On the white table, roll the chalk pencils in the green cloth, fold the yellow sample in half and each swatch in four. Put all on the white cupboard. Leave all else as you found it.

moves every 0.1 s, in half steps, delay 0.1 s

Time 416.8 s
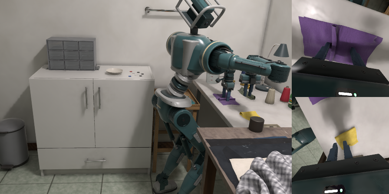C520 R657635630500600500600500507019e658578555 L646664694500600501489499599065e619582757

L498504500498500502496
hold
L500504500500500500497
hold
hold
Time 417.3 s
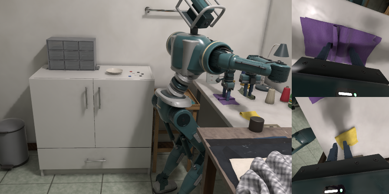C520 R657635630500600500600500507019e658578555 L646664694500600501489499599059e619582757

hold
L500504500498500500496
hold
L498504500500500500497
hold
L500504498500500500496
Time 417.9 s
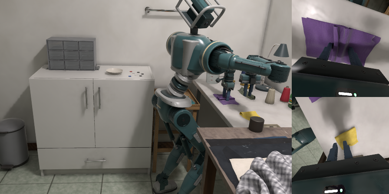C520 R657635630500600500600500507019e658578555 L646664694500600501489499599052e619582758

hold
hold
L498504500
hold
hold
L500504500498500500510
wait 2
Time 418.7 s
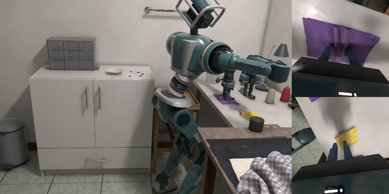C520 R657635630500600500600500507019e658578555 L646664694500600500489500599051e619582758

hold
L498504502500500502510
hold
L500504500500500500500
hold
